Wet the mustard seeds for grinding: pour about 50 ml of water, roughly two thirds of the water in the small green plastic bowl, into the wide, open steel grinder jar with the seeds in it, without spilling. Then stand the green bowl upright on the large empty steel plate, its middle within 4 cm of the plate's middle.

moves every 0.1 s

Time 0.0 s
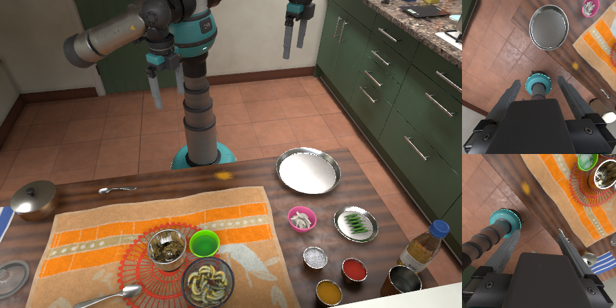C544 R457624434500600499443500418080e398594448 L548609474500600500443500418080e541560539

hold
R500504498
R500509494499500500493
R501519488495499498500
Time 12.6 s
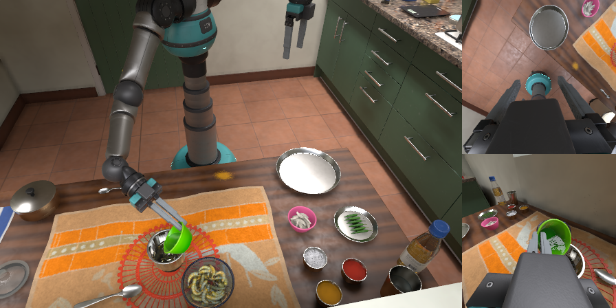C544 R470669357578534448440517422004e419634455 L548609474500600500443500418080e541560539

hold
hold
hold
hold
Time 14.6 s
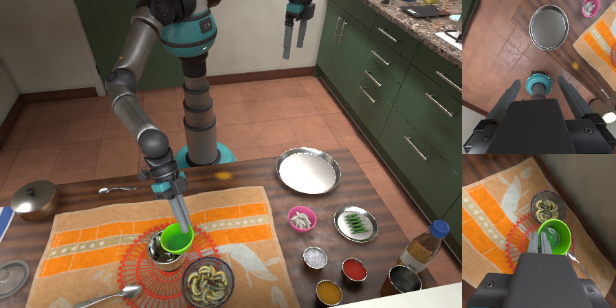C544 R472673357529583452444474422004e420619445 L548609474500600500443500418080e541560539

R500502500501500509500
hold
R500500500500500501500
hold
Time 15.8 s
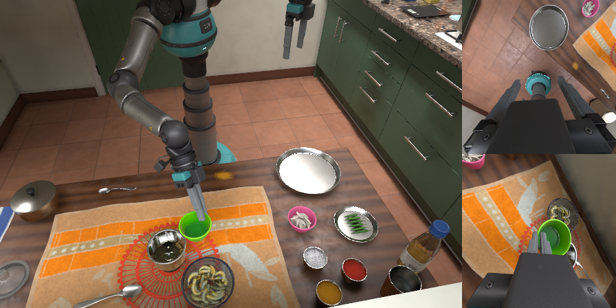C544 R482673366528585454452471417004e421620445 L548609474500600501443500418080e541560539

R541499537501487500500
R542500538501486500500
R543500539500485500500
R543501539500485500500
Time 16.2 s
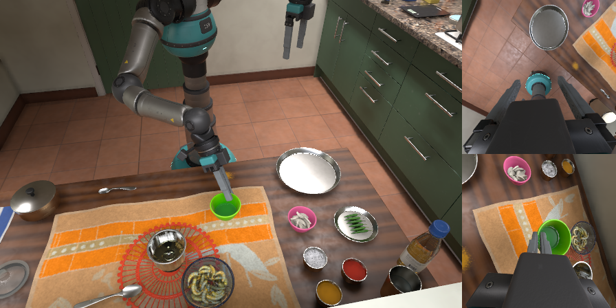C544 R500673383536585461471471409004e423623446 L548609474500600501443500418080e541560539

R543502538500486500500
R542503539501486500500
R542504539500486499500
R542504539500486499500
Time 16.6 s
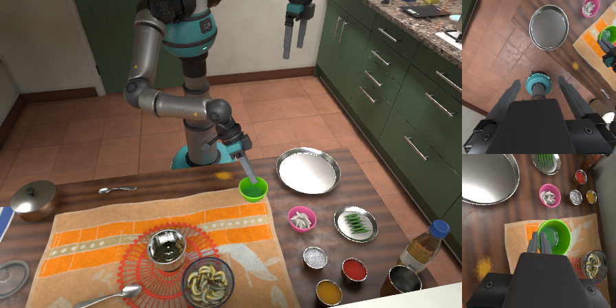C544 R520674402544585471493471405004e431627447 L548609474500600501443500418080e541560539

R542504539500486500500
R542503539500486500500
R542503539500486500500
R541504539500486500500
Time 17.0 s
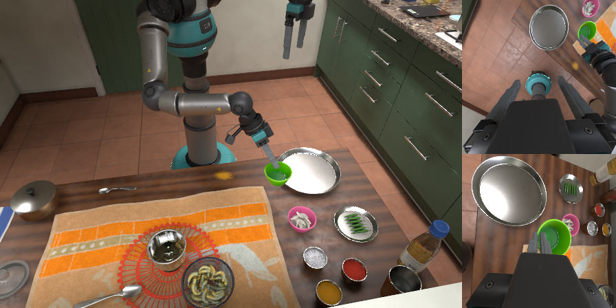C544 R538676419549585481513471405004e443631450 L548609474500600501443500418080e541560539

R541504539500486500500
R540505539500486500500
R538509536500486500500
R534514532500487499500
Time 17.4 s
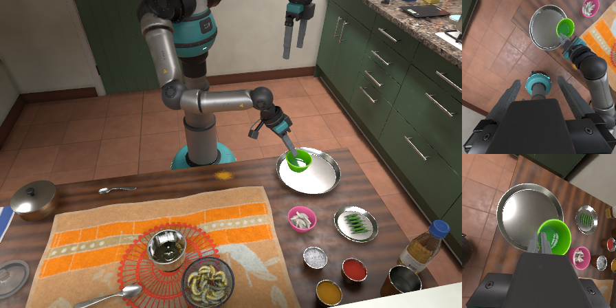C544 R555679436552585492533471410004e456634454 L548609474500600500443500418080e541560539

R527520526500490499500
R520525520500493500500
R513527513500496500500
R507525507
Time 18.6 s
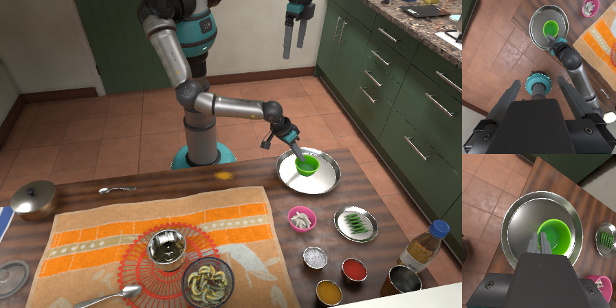C544 R563695444553585496541471413004e466637462 L548609474500600500443500418080e541560539

R500504500
R500505500
R500504500
R500504501
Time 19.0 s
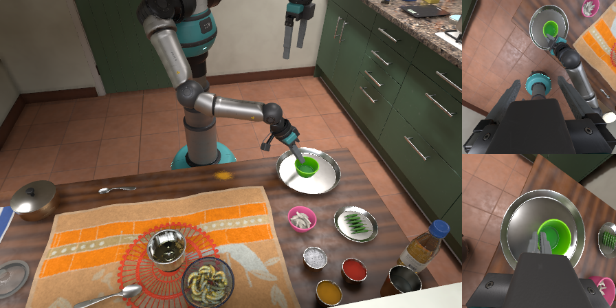C544 R563697444553585496541471413004e467638462 L548609474500600500443500418080e541560539

R500504500
R500500500
hold
R500500500
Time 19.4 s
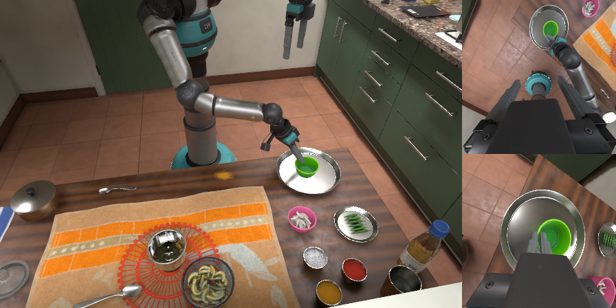C544 R563697444553585496541471413004e467638462 L548609474500600501443500418080e541560539

hold
hold
hold
R500500500500500500520
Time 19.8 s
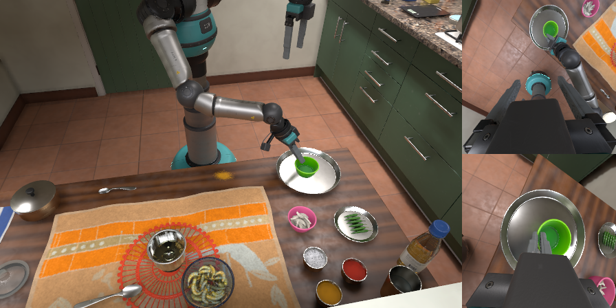C544 R563697444553585496541471413004e467638462 L548609474500600500443500418080e541560539

hold
hold
hold
hold
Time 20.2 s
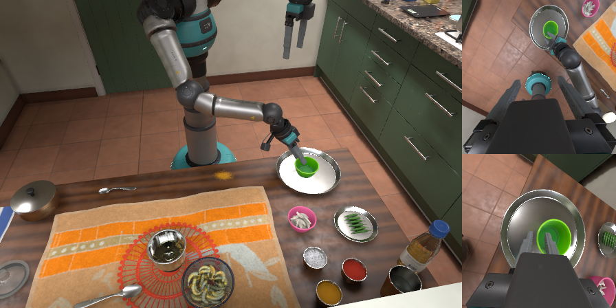C544 R563697444553585496541471413024e467638462 L548609474500600500443500418080e541560539

R498497500
R496493501
R492487501
R488482500500500500512
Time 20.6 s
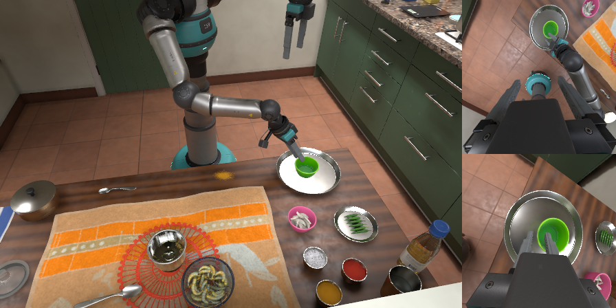C544 R561692444553585496540471413024e464638461 L548609474500600500443500418080e541560539

R485476500
R482471501500499500529
R481469502
R481470502501500500527
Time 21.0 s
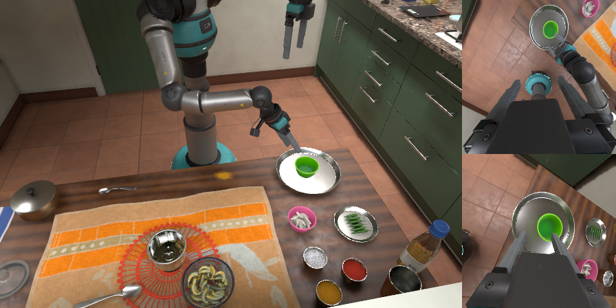C544 R553680445553585496541471414058e455636456 L548609474500600500443500418080e541560539

R484474501
R487478501500500501517
R491485501
R495491500500500500500
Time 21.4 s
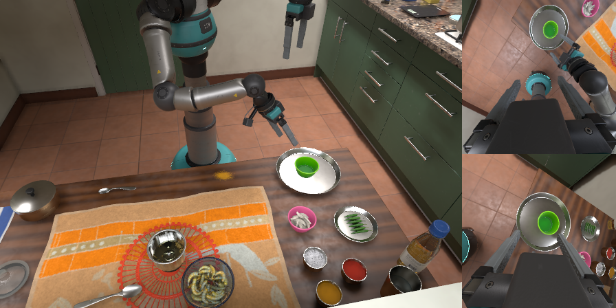C544 R548672445552585496541471414080e450634452 L548609474500600500443500418080e541560539

R498496500
hold
hold
hold
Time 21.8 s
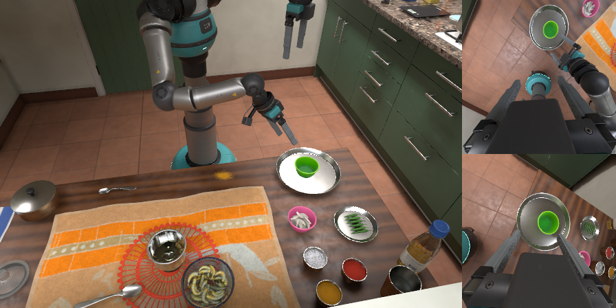C544 R547671445552585496541471413080e450633452 L548609474500600500443500418080e541560539

hold
hold
hold
hold
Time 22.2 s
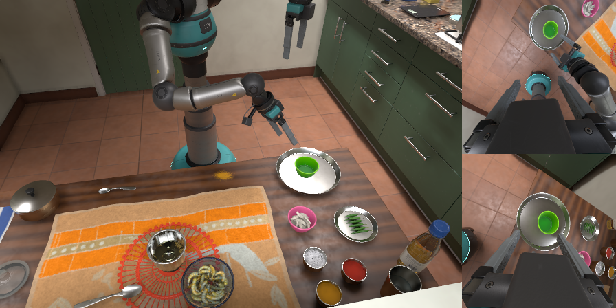C544 R547671445552585496541471413080e450633452 L548609474500600500443500418080e541560539

hold
hold
hold
hold
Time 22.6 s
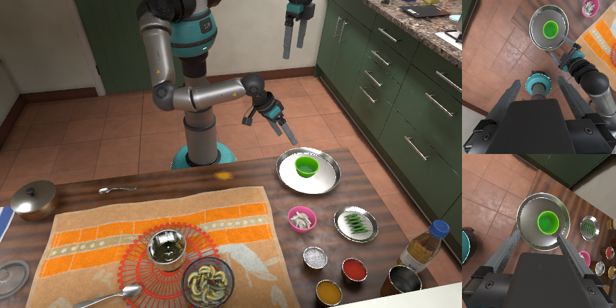C544 R547671445553585496541471413080e450633452 L548609474500600500443500418080e541560539

hold
hold
hold
hold
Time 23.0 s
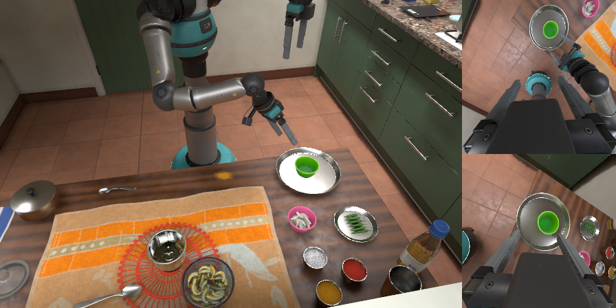C544 R547671445553585496541471413080e450633452 L548609474500600500443500418080e541560539

done
